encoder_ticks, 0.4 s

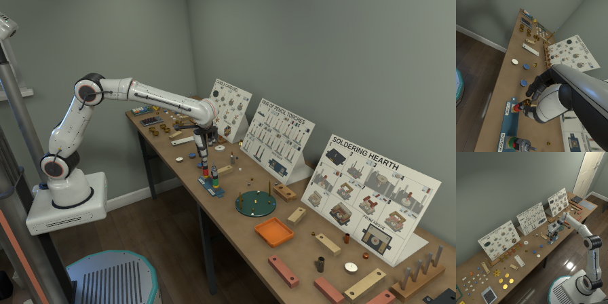R joints 17 30 82 10 92 -138, 644 -44 139, 2 -1 -100, 14 99 -1, 25, tips 21 43 177, 33 89 178, 9 90 178, -14 57 94, -30 56 84. Torso joints 457. Base. Camera 409 -1286 827, 24 85 -48, 95 -30 -7
2240,2385,2979,2162,3093,474,25,21,43,177,33,89,178,9,90,178,-14,57,94,-30,56,84,457,0,0,2048

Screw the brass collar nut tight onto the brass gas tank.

2208,2506,2794,1942,3385,157,25,21,43,177,33,89,179,9,90,178,-14,57,93,-30,56,85,457,0,0,2048
